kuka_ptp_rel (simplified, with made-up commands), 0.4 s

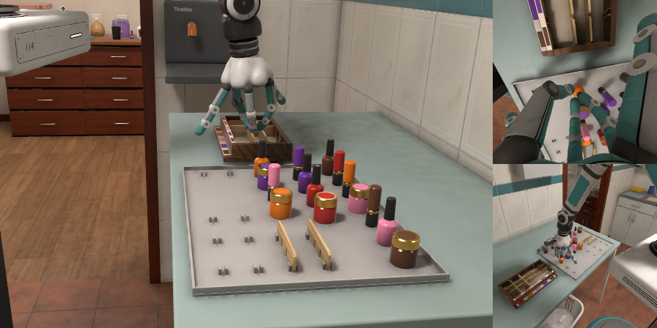R joints -26 35 118 7 17 69, 498 229 110, 13 10 -99, 66 -75 1, 12, tips 0 -14 147, 112 -36 129, 9 11 147, -8 11 146, -109 -35 133. Torso joints 858. Base. Camera 569 -847 394, -7 94 -33, 100 9 3

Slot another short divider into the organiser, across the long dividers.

PTP_REL {A1 13.55, A2 -0.32, A3 0.58, A4 10.13, A5 3.06, A6 -39.25}
GRIP(12.3)
